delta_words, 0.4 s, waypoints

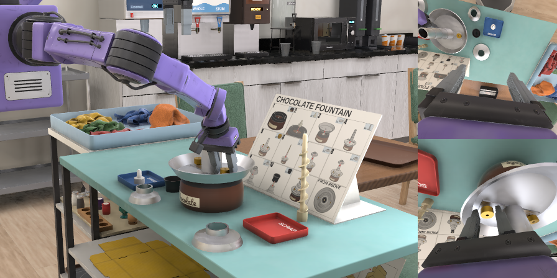R 43 420 1461, 19 91 37, -89 0 45, 36. L -93 75 1747, 0 100 0, -53 0 85, 94. Base. Camera 537, 0 23 97, 100 0 0

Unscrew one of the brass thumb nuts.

R right 0 cw 6 close 19 L right 0 tipaway 0 B500500500
